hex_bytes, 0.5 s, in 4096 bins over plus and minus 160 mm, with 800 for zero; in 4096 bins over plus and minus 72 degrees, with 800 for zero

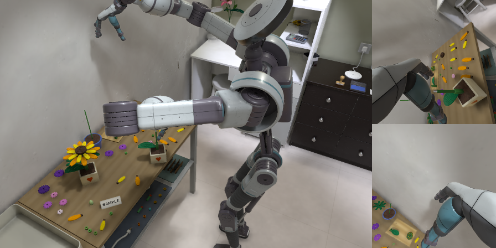R -393 640 1474, 0 100 0, -95 0 31, 119, tips 21 -14 152, 30 130 154, 6 130 155. L -152 1045 1206, -54 84 -10, 18 -1 -98, 118, tips 22 11 153, 30 -127 154, 6 -127 154. Base. Camera 1271, 0 64 77, 100 0 0

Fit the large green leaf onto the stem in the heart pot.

800800800800800800000800800800800800800800800800A41810B6280680180D02A800800800800800800800800800800800800
